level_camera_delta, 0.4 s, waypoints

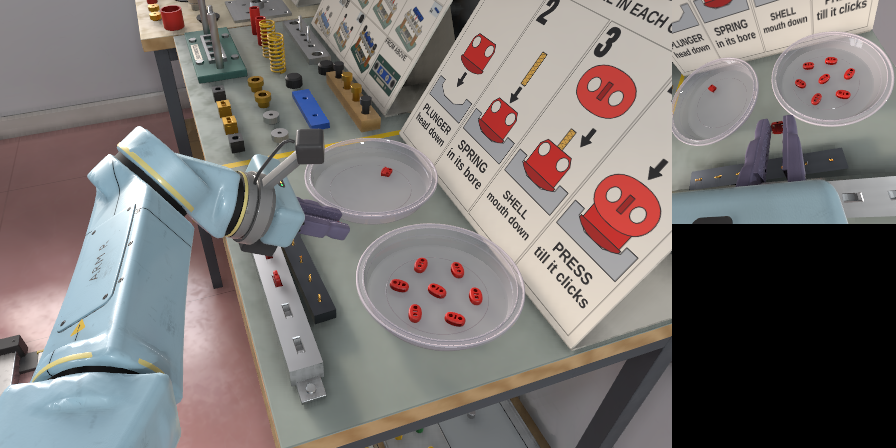R -8 376 423, 81 51 28, 32 0 -95, 15. Base. Camera 445, -1 66 75, 100 2 0

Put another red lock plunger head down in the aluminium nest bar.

R470500440510501468491 B500500500
